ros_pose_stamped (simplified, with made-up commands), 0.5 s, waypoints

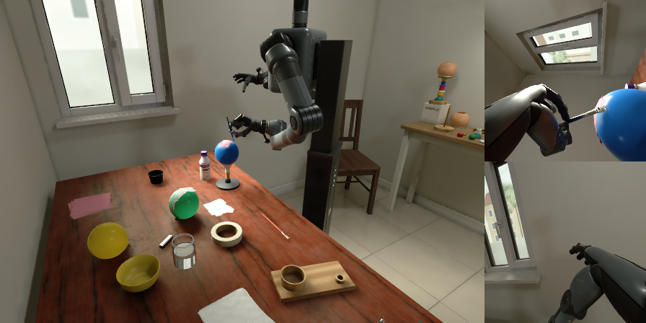R 533 -318 402, 67 48 -56, 72 -61 34, 96, tips 17 -36 107, 32 130 106, 6 131 107, -20 131 104. L 271 207 282, 50 81 -30, -75 23 -62, 0, tips 17 -37 107, 24 -52 109, 6 -45 63, -14 -43 56. Base. Camera -357 1213 648, 45 -80 -40, -87 -49 -1
right_pose: {position: {x: 0.5330, y: -0.3178, z: 0.4020}, orientation: {x: -0.768, y: -0.439, z: -0.465, w: 0.044}}
right_gripper: {position: 0.0960}
right_thumb: {thumb_x: 0.0166, thumb_y: -0.0362, thumb_z: 0.1067}
right_index: {index_x: 0.0318, index_y: 0.1298, index_z: 0.1064}
right_middle: {middle_x: 0.0056, middle_y: 0.1310, middle_z: 0.1070}
right_ring: {ring_x: -0.0205, ring_y: 0.1306, ring_z: 0.1037}
left_pose: {position: {x: 0.2708, y: 0.2071, z: 0.2824}, orientation: {x: -0.613, y: 0.525, z: 0.090, w: 0.584}}
left_gripper: {position: 0.0000}
left_thumb: {thumb_x: 0.0169, thumb_y: -0.0365, thumb_z: 0.1072}
left_index: {index_x: 0.0244, index_y: -0.0522, index_z: 0.1089}
left_middle: {middle_x: 0.0056, middle_y: -0.0445, middle_z: 0.0635}
left_ring: {ring_x: -0.0136, ring_y: -0.0432, ring_z: 0.0561}
base: {forward: 0.0000, left: 0.0000, turn_left: 0.000}

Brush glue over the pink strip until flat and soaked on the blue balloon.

right_pose: {position: {x: 0.5339, y: -0.3168, z: 0.4021}, orientation: {x: -0.766, y: -0.441, z: -0.465, w: 0.044}}
right_thumb: {thumb_x: 0.0162, thumb_y: -0.0371, thumb_z: 0.1051}
right_index: {index_x: 0.0316, index_y: 0.1285, index_z: 0.1065}
right_middle: {middle_x: 0.0056, middle_y: 0.1312, middle_z: 0.1073}
right_ring: {ring_x: -0.0201, ring_y: 0.1314, ring_z: 0.1036}
left_pose: {position: {x: 0.2753, y: 0.1773, z: 0.2833}, orientation: {x: -0.555, y: 0.525, z: 0.150, w: 0.627}}
left_gripper: {position: 0.0003}
left_thumb: {thumb_x: 0.0181, thumb_y: -0.0398, thumb_z: 0.1060}
left_index: {index_x: 0.0234, index_y: -0.0476, index_z: 0.1057}
left_middle: {middle_x: 0.0056, middle_y: -0.0446, middle_z: 0.0634}
left_ring: {ring_x: -0.0134, ring_y: -0.0424, ring_z: 0.0575}
base: {forward: 0.0000, left: 0.0000, turn_left: -0.001}
